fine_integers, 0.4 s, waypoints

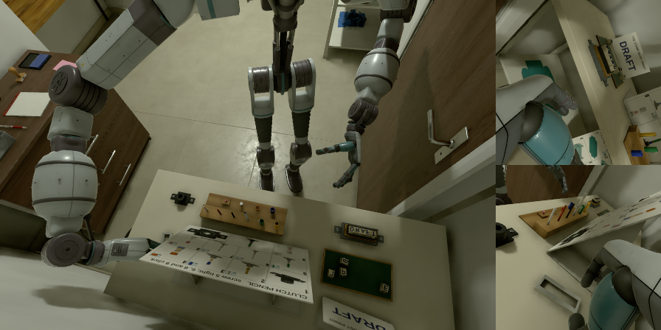R 564 -535 57, -1 4 -100, 10 99 4, 29, tips 24 24 133, 25 92 135, 8 54 93. L 328 120 14, 36 -92 -15, -79 -38 47, 119, tips 21 14 152, 30 -130 154, 6 -130 154. Base. Camera 725 -146 890, -46 -4 -89, 10 99 -10
56430,-53508,5692,-1496,-31296,-649,2862,2394,2401,13282,2456,9178,13510,849,5428,9286,32786,12046,1383,17275,-6309,10464,11900,2143,1353,15194,2992,-12960,15360,580,-13011,15448,0,0,0

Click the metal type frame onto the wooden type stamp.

57840,-52892,4891,-1568,-31322,-333,2863,2396,2386,13281,2458,9181,13506,850,5429,9297,32698,12072,1392,17258,-6312,10467,11900,2135,1348,15195,2994,-12955,15362,579,-13005,15449,-13,3,-1
